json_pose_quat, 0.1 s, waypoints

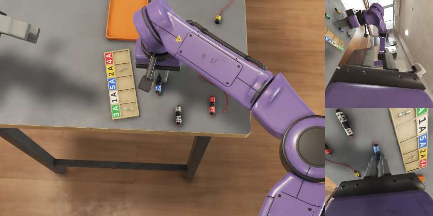R 572 -205 20, 1 -1 -100, 20 98 0, 11. L 576 30 235, -42 -91 -3, -35 13 93, 27. Camera 200 -170 769, 36 -4 -93, -11 -99 0
{"right": {"position": [0.572, -0.205, 0.020], "rotation": [0.005, 0.102, 0.995, -0.003], "gripper": 0.011}, "left": {"position": [0.576, 0.030, 0.235], "rotation": [0.696, 0.658, -0.286, -0.017], "gripper": 0.027}}

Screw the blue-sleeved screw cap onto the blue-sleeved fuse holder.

{"right": {"position": [0.572, -0.204, 0.015], "rotation": [0.005, 0.105, 0.995, -0.002], "gripper": 0.000}, "left": {"position": [0.576, 0.029, 0.235], "rotation": [0.696, 0.657, -0.289, -0.017]}}
